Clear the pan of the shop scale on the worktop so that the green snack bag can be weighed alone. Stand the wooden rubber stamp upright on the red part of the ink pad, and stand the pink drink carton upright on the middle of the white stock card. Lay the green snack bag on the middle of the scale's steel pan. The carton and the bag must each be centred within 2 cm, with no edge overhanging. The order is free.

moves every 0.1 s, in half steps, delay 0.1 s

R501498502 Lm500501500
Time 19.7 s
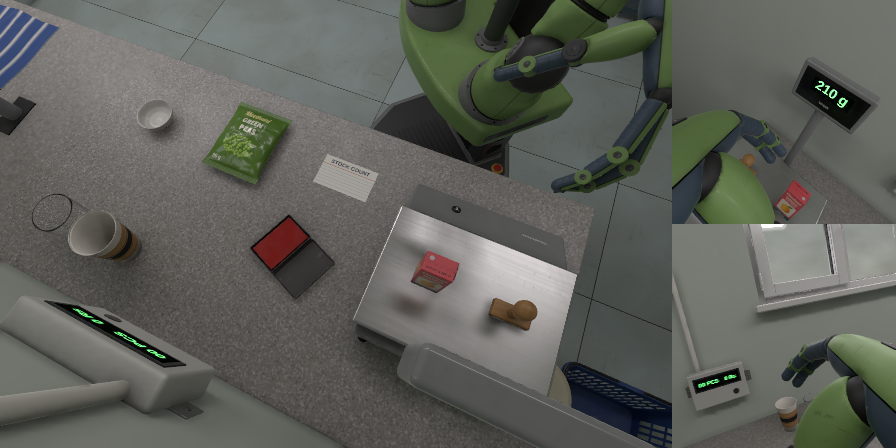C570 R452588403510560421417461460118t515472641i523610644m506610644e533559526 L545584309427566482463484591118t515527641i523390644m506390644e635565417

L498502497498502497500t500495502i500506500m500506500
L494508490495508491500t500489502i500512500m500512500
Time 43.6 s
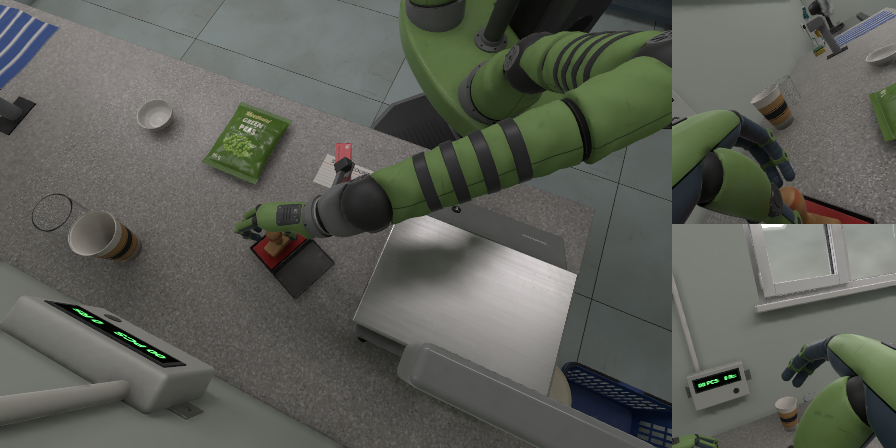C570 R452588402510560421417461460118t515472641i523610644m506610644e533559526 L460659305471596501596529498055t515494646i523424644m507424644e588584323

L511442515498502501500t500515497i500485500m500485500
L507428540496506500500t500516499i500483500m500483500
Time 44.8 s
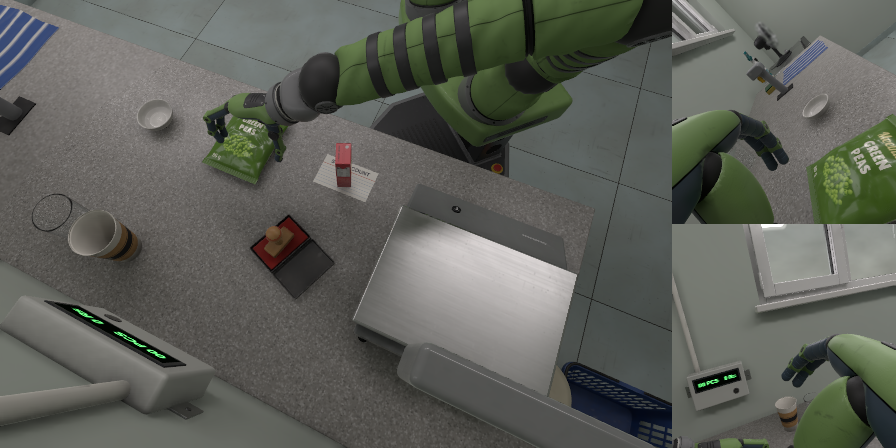C570 R452588403510560421417461460118t515472641i523610644m506610644e533559526 L446649350470595489591525468100t515516643i523402643m507401643e577572341

L471538595486518499500
L480544566489514501500
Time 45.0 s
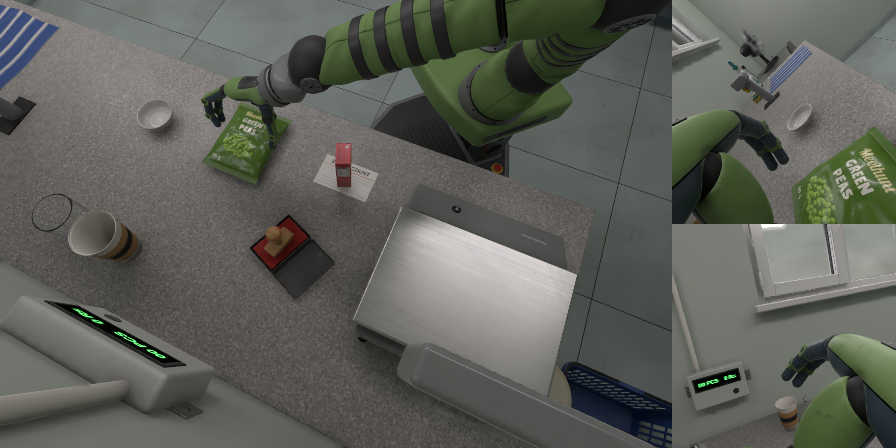C570 R452588403510560421417461460118t515472641i523610644m506610644e533559526 L442653362470594485589522459100t515516643i523402643m507401643e568570347

L490538535494508501500
hold
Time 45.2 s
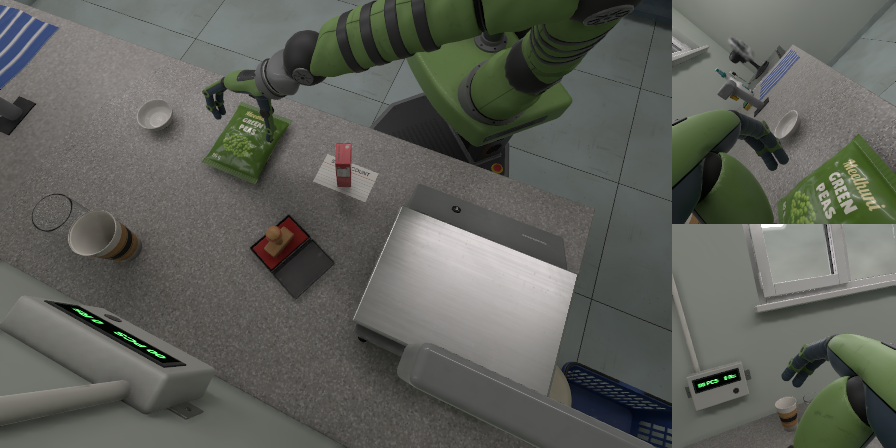C570 R452588403510560421417461460118t515472641i523610644m506610644e533559526 L441657365469594483587521456100t515516643i523402643m507401643e565570349

hold
hold
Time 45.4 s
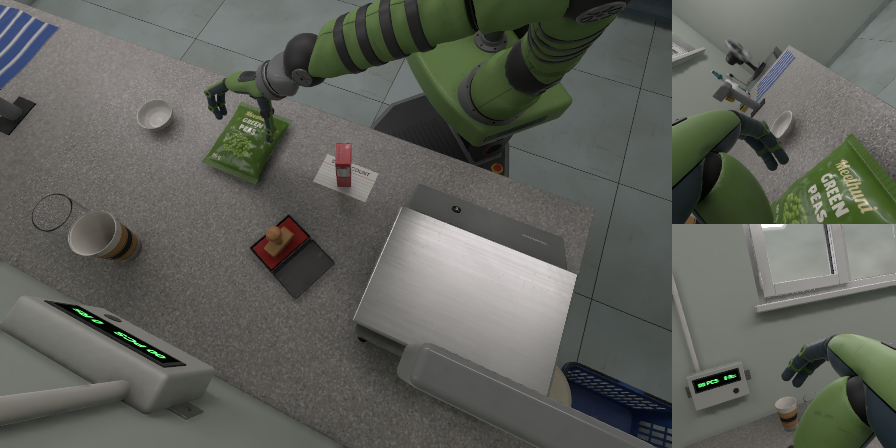C570 R452588403510560421417461460118t515472641i523610644m506610644e533559526 L441658366469594483587521456100t515516643i523402643m507401643e564570350

L499516494
L495536487498502501500
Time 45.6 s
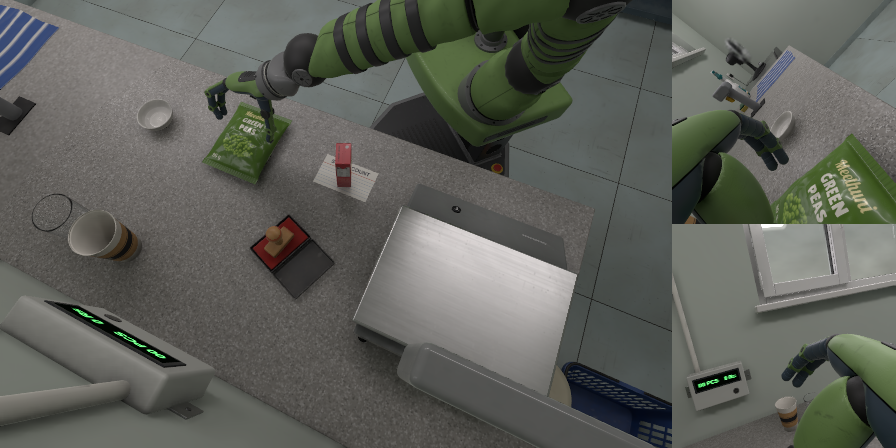C570 R452588403510560421417461460118t515472641i523610644m506610644e533559526 L441658366469594483587521456100t515516643i523402643m507401643e564570350

L496552484
L499554489
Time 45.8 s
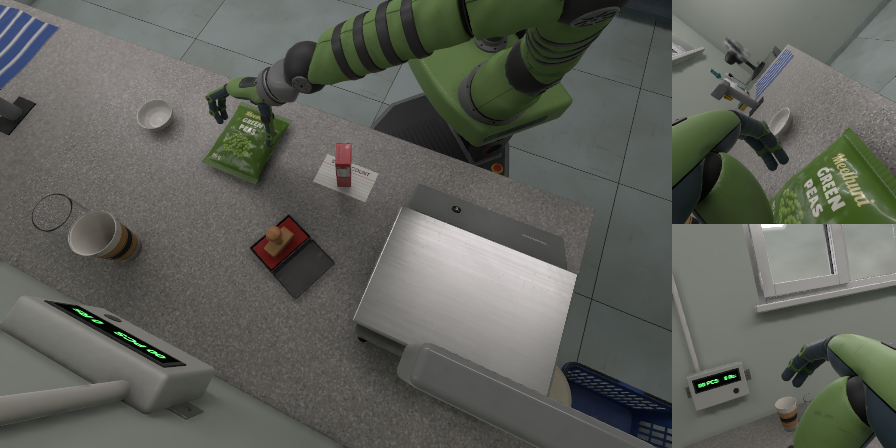C570 R452588403510560421417461460118t515472641i523610644m506610644e533559526 L440662364469593483587521455100t515516643i523402643m507401643e563571349

L500550496500500500500
L500542500
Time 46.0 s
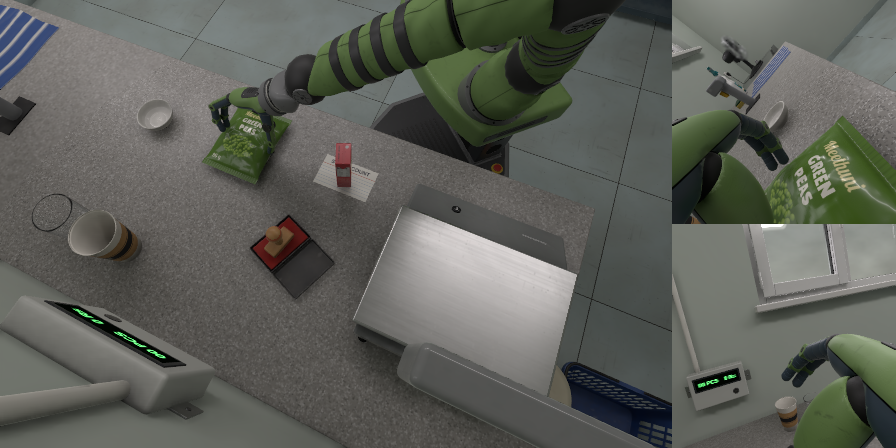C570 R452588403510560421417461460118t515472641i523610644m506610644e533559526 L440667364469593483587521455100t515516643i523402643m507401643e561573348

L502528499
L503514501
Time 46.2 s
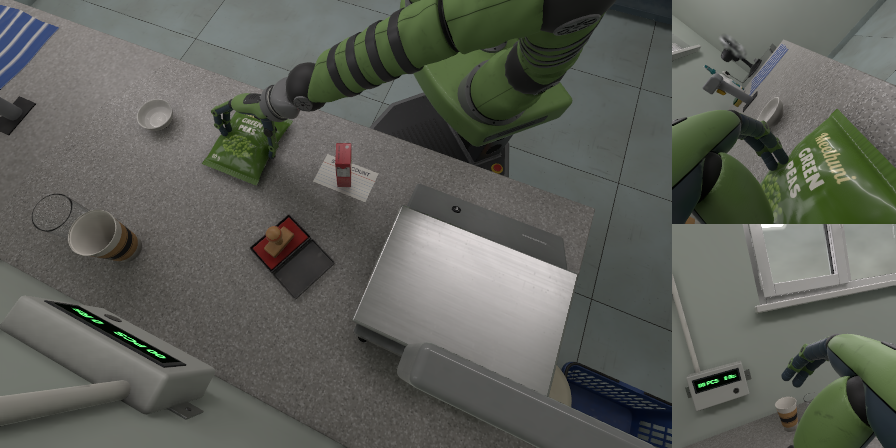C570 R452588403510560421417461460118t515472641i523610644m506610644e533559526 L439671363469593483587521455100t515517643i523402643m507401643e559573349

hold
Lt500498500i500504500m499503500
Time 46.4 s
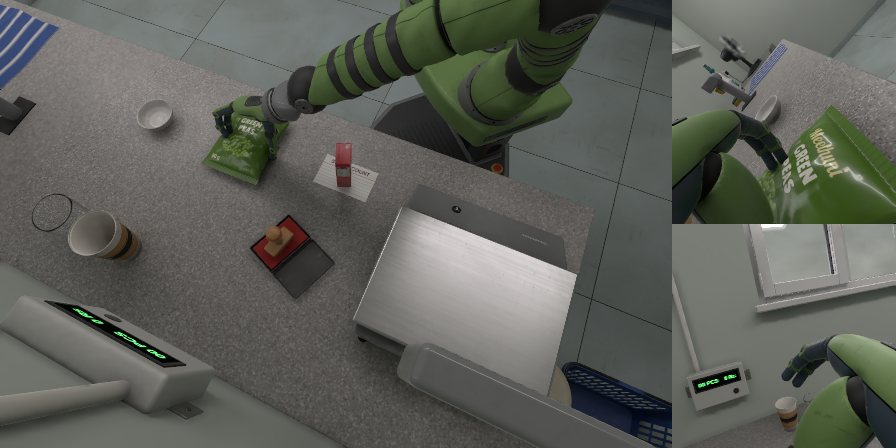C570 R452588403510560421417461460118t515472641i523610644m506610644e533559526 L440672363469593483587521455100t515517643i523402643m507401643e558573349

Lt500496502i500509500m500509500
Lt500489501i500513500m500512500
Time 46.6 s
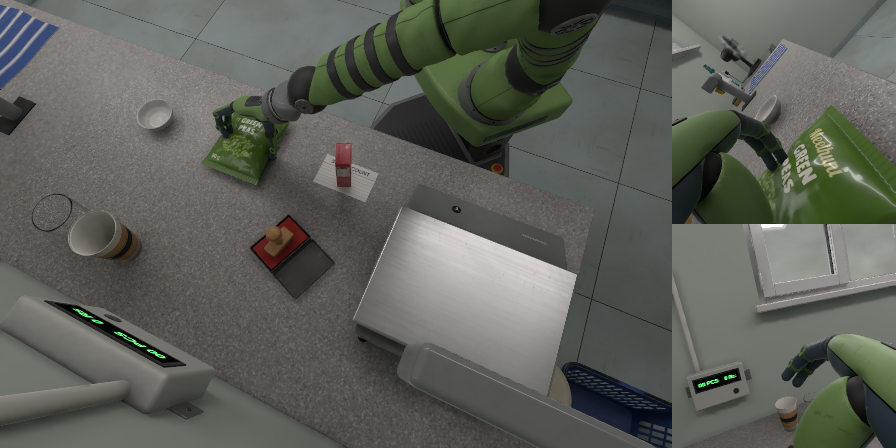C570 R452588403510560421417461460118t515472641i523610644m506610644e533559526 L440672363469593483587521455098t515516643i523403643m506402643e558574349

Li500513501m500512501
Lt500492500i500513501m500512501
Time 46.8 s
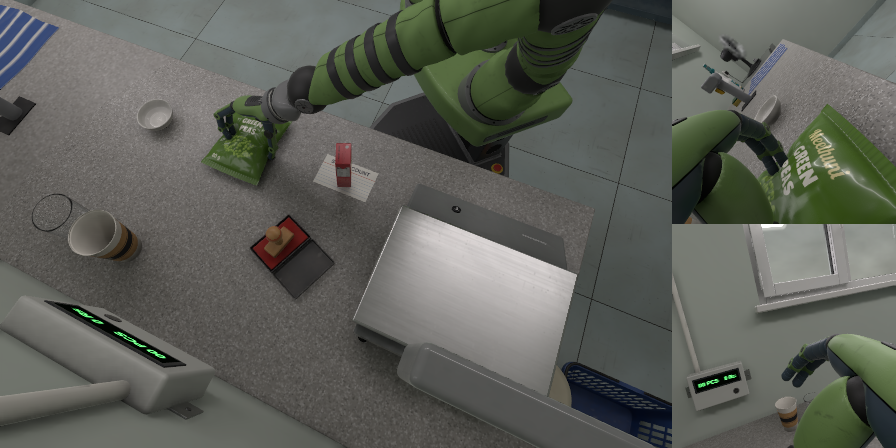C570 R452588403510560421417461460118t515472641i523610644m506610644e533559526 L440672363469593483587521455082t515508644i523412644m506412643e558573349

Lt500495500i500512500m500512500
Lt501494499i500512500m500512500
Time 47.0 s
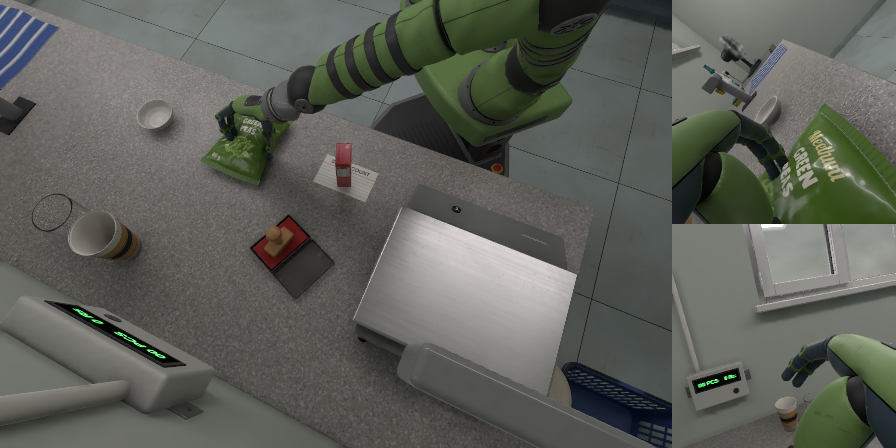C570 R452588403510560421417461460118t515472641i523610644m506610644e533559526 L439672363469593483587521455079t514511646i523416644m506417644e558573349

Lt501491499i500500499m500513499
Lt501500500m500512500
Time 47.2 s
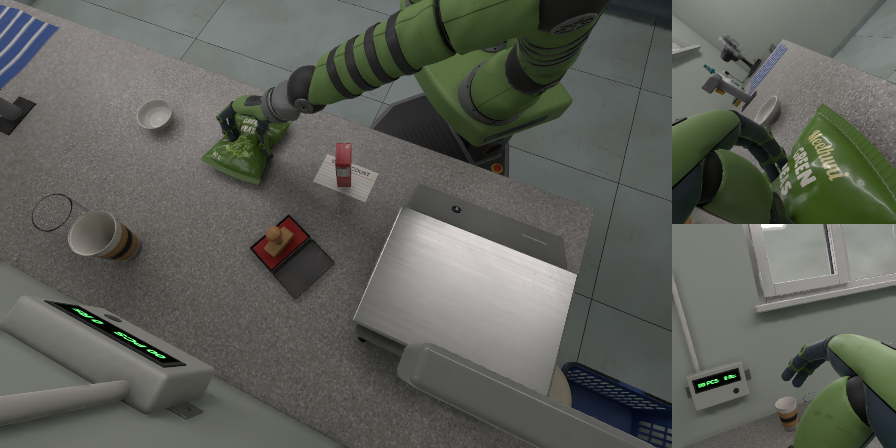C570 R452588403510560421417461460118t515472641i523610644m506610644e533559526 L439672363469593483587521455069t515506644i523420644m506425644e558573349

Lt500495502i500508499m500503499
Lt500489503i500515498m500504498
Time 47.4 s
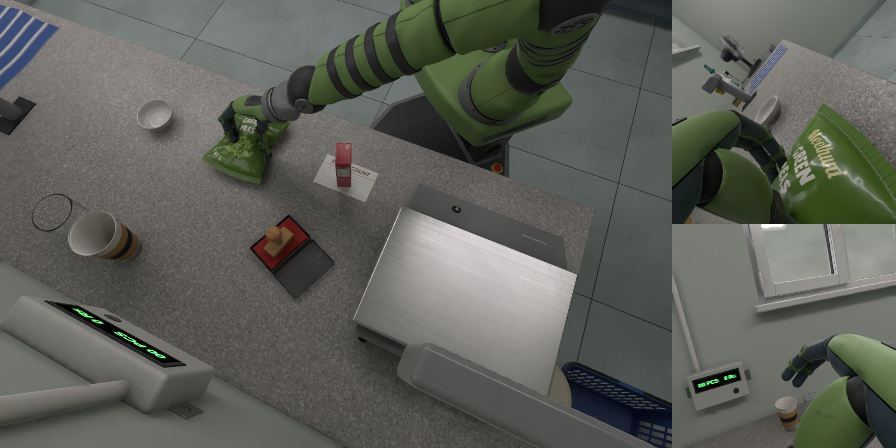C570 R452588403510560421417461460118t515472641i523610644m506610644e533559526 L439672363469593483587521455070t515508644i523419644m506427645e558573349

Lt500481504i499517497m500505497
Lt501483503
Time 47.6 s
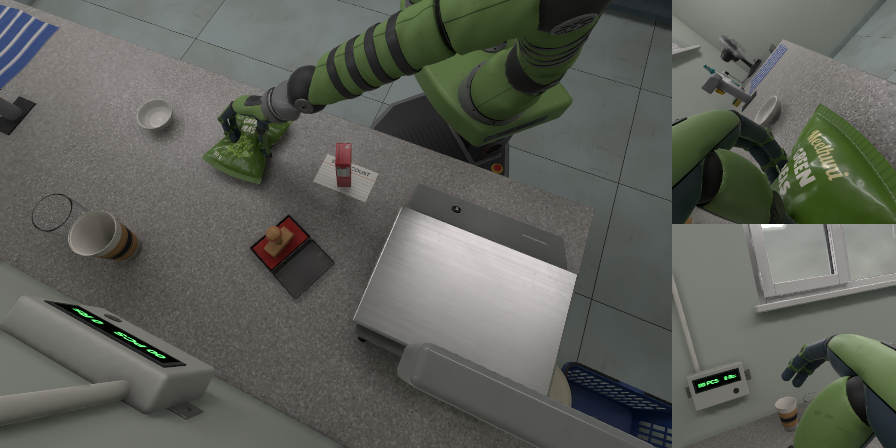C570 R452588403510560421417461460118t515472641i523610644m506610644e533559526 L439672363469593483587521455062t515503645i523425643m506428643e558573349

Lt501484503i499512498m500507499
Lt501486502i500512498m499507499
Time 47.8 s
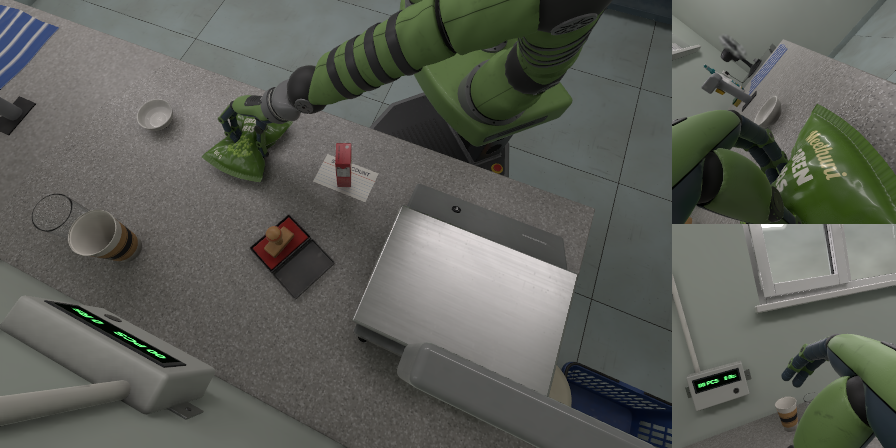C570 R452588403510560421417461460118t515472641i523610644m506610644e533559526 L439672363469593483587521455050t515495646i522430642m506430642e558573349

Lt501487501i500512498m499508499
Lt501487501i499511498m500507499
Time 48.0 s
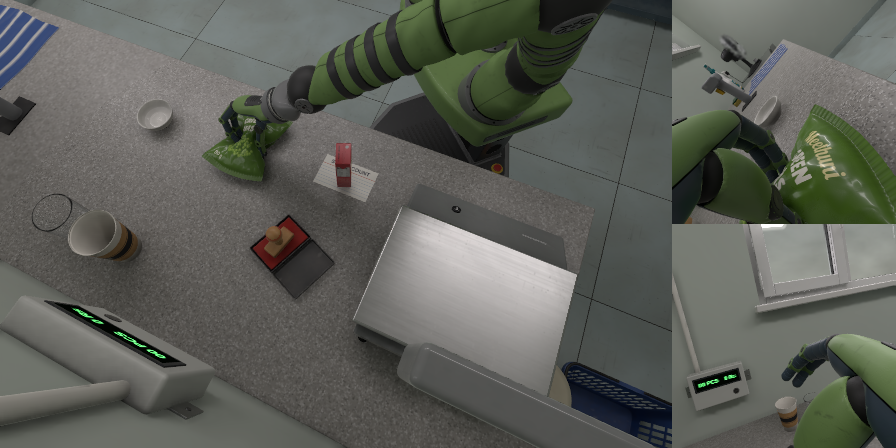C570 R452588403510560421417461460118t515472641i523610644m506610644e533559526 L439672363469593483587521455044t515492647i523433642m506433642e558573349

Lt501487501i499511498m500507499
Lt500486501i499512498m500508499
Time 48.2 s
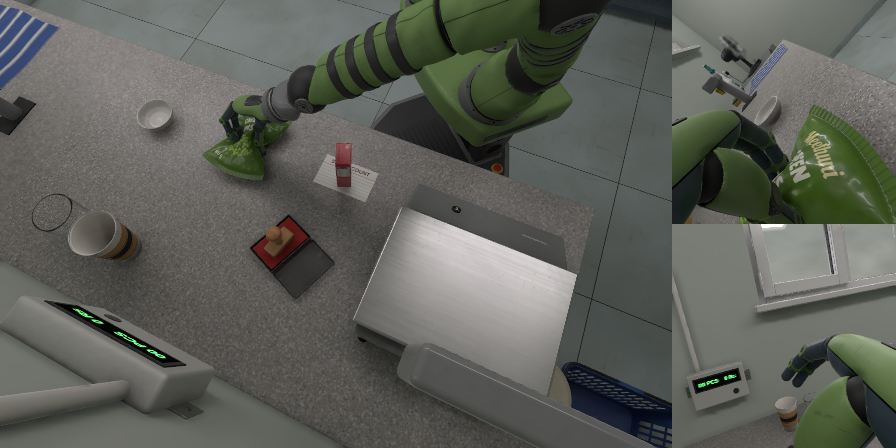C570 R452588403510560421417461460118t515472641i523610644m506610644e533559526 L439672363468593483587521455039t515489647i522435642m506436642e558573349

Li499512498m500508499
Lt501486501i499512498m500508499
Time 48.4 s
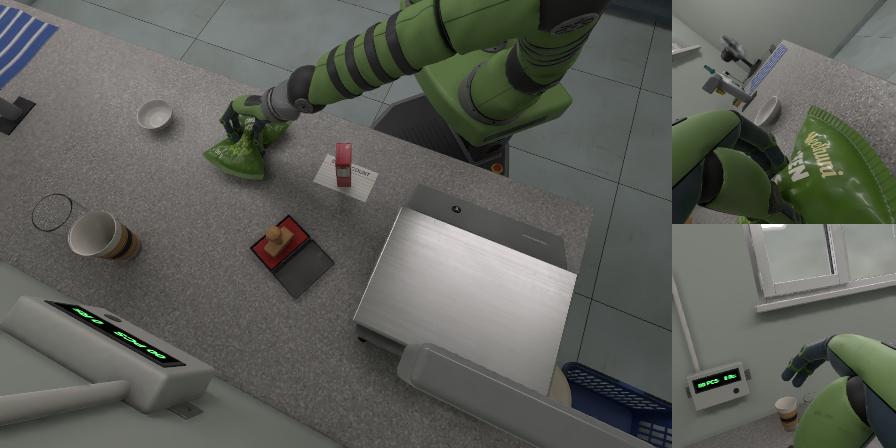C570 R452588403510560421417461460118t515472641i523610644m506610644e533559526 L439672363468593483587521455035t515487647i523437643m506438643e558573349

L502496499499498498500t501486501i499513497m500508498
L502476499499496498500t501488501
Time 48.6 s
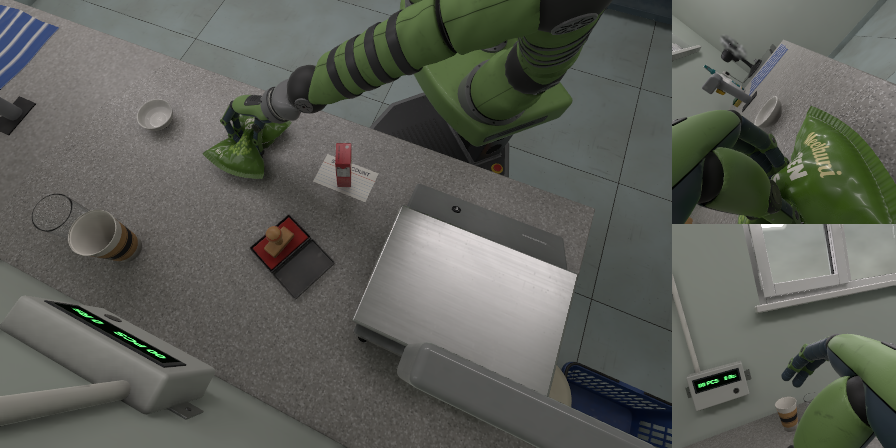C570 R452588403510560421417461460118t515472641i523610644m506610644e533559526 L439671364468593483587521455032t514486647i522439643m506440643e558573349

L505450497499490498500t501491501i499509498m500506499
L510416494499484498500t501495500i500506499
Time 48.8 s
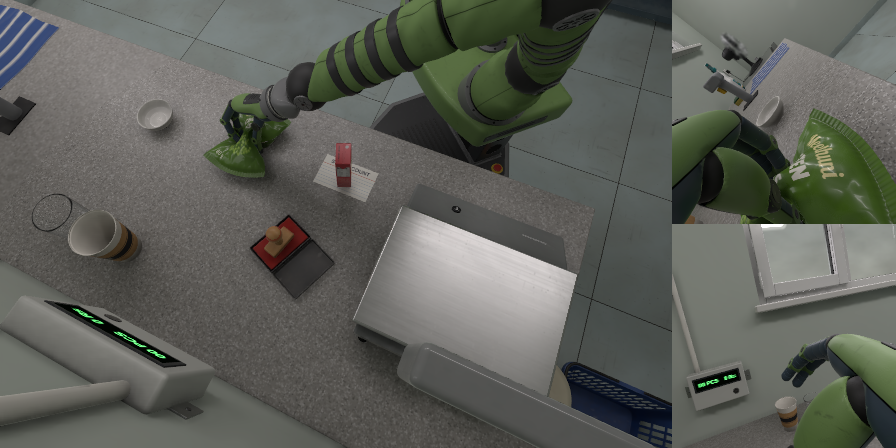C570 R452588403510560421417461460118t515472641i523610644m506610644e533559526 L440668363470594482588520457028t515485647i523442643m506442643e559572351

L520392486499478498500t500498500i500504500m500504500
L538384474500472500500t500499500i500502500
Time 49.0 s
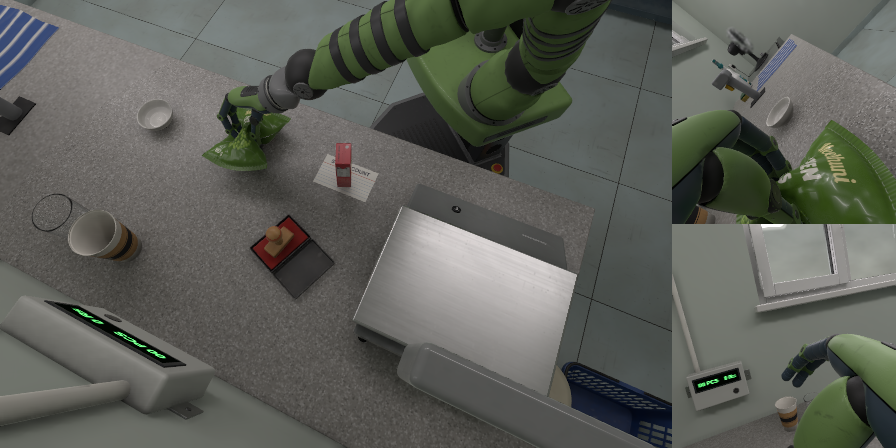C570 R452588403510560421417461460118t515472641i523610644m506610644e533559526 L441659362471594480591520463031t515487647i523442643m506441644e564568355

L556398457500468500500t500498500m500504499
L575420442500466500500t500498500i500502499e588464526
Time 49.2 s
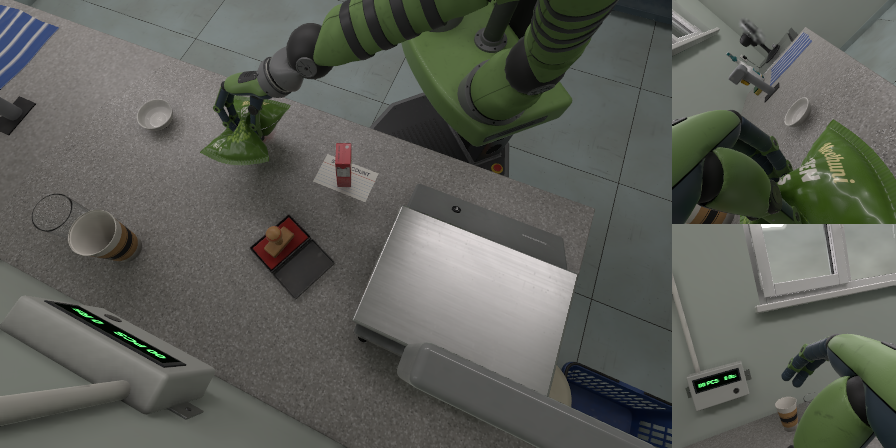C570 R452588403510560421417461460118t515472641i523610644m506610644e533559526 L444652360473594479593520469033t515489647i523441644m506441645e567566357

L587442430500466500500m500503499
L596462423499464498500t500498500
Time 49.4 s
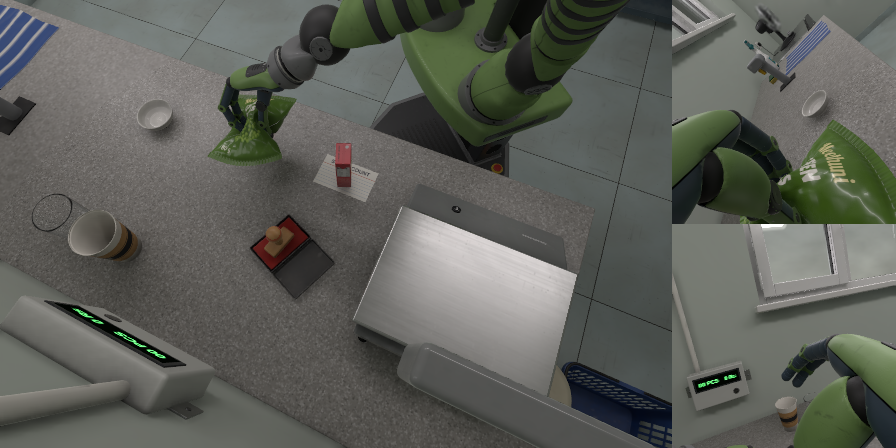C570 R452587403510560421417461460118t515472641i523610644m506610644e533559526 L453644352476594475596520482034t514490646i523441644m507441645e579561361

L598472422499466498500
L598476422499466498500i500502499
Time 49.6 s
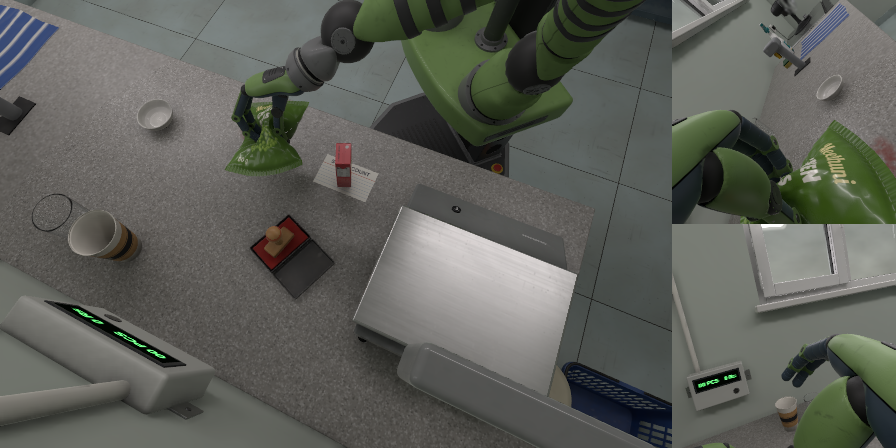C570 R452588403510560421417461460118t515472641i523610644m506610644e533559526 L462642345479594473598520492035t514491646i523441644m507441645e588560361

L597478420500466500500i500502500
L598478422500466500500
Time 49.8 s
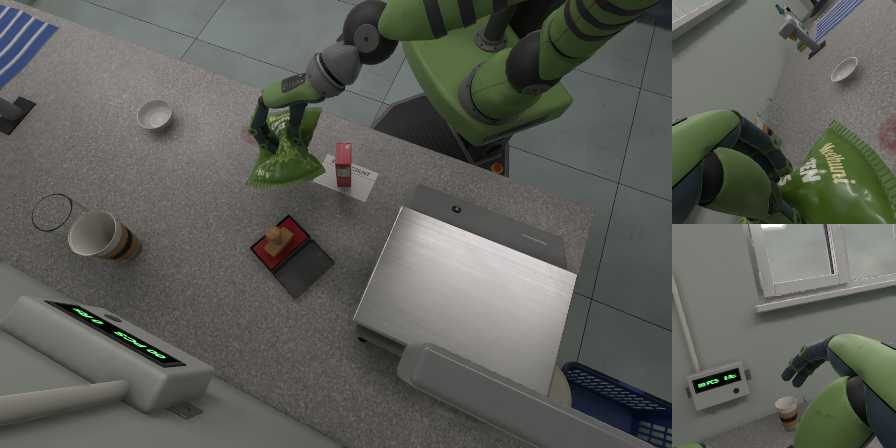C570 R452588403510560421417461460118t515472641i523610644m506610644e533559526 L471640338482594471598520502036t514491646i524440644m507441645e596560360

L598478422500466500500t501497500
L598476422499466498500
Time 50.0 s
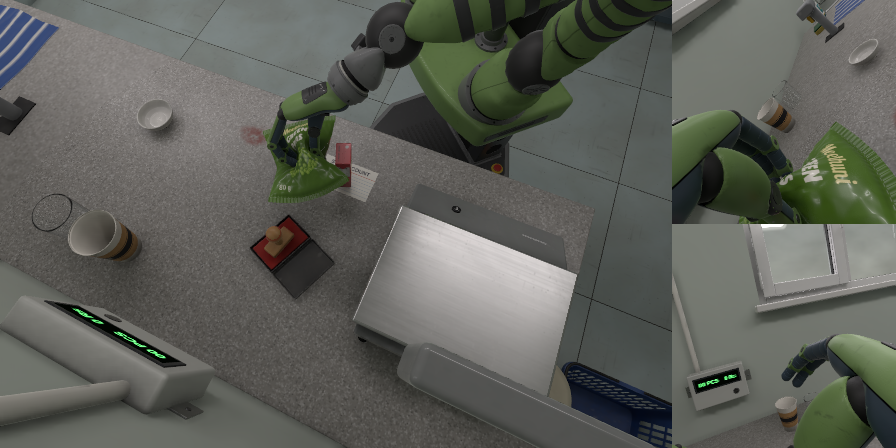C570 R452588403510560421417461460118t515472641i523610644m506610644e533559526 L480638330484594469597520513036t515491646i524440645m507441645e603560359

L597476420499466498500
L598478422499466498500
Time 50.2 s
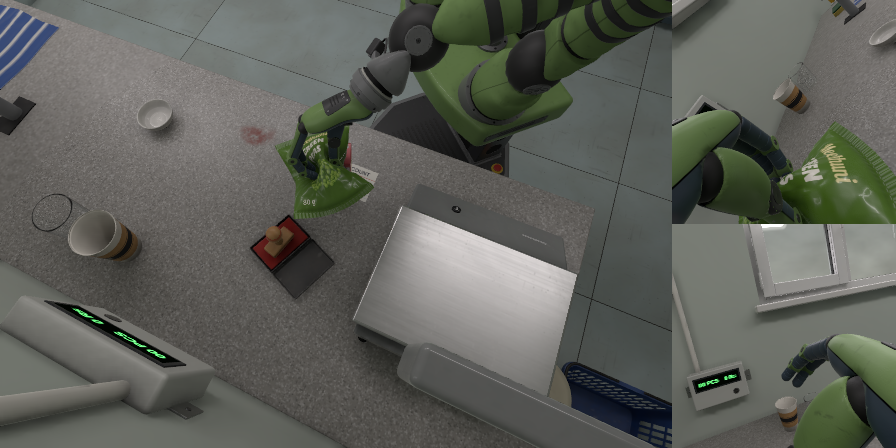C570 R452588403510560421417461460118t515472641i523610644m506610644e533559526 L486636325487594468596520520036t515491646i524440645m507441645e607561359

L598478422499466498500
L598476422500466500500i499502499
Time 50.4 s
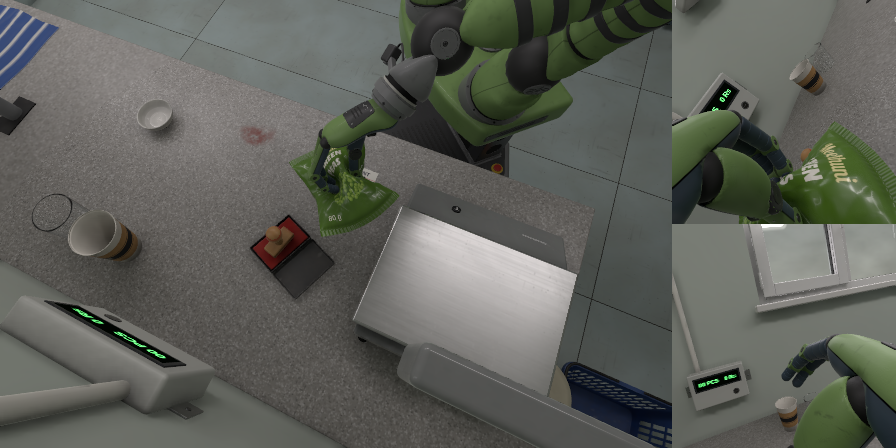C570 R452588403510560421417461460118t515472641i523610644m506610644e533559526 L495635318491594467593520530036t515491646i524440645m507441645e614562360

L597476420500466500500
L598476422500466500500e557516507
